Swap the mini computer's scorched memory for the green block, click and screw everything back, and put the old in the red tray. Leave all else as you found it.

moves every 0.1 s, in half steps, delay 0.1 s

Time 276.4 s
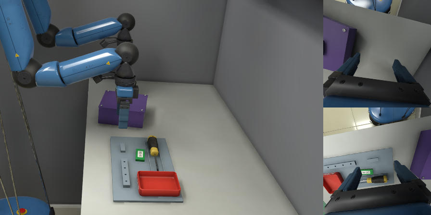C523 R486659577500600500485500599094e410623574 L477659687500600500485500599094e400621682

hold
B500497501
B500491504
B501481508
B502472513
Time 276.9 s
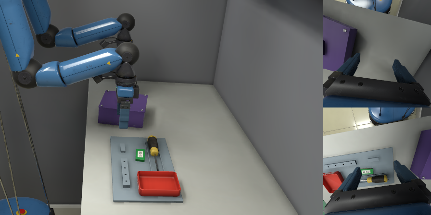C523 R487659577500600500484500599094e410623573 L477659686500600499484501599094e400621680

B502463516
B502456519
B503450522
B504446524
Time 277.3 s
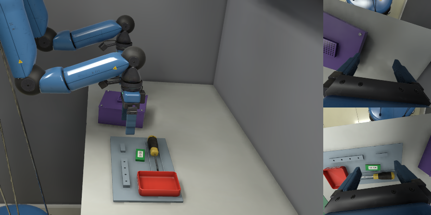C523 R493659566500600500479500598094e416623560 L477659675500600500479500598094e401621667

B504443526
B504442527
B504441527
B504442526
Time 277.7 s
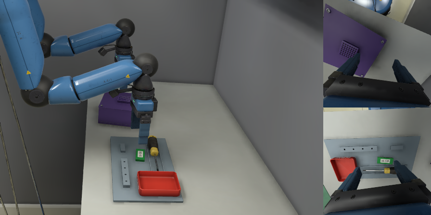C523 R503659552500600500471500596094e426623540 L478659659500600500471500596094e403621646

B504444524
B503448523
B503454521
B503461518
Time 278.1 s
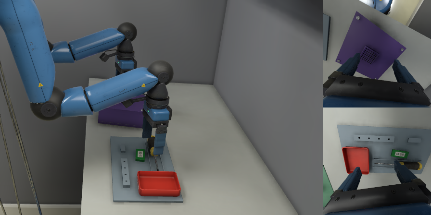C523 R514659539500600500464500593094e438623521 L481659644500600500464500593094e407621625

B502468514
B501476511
B500485507
hold
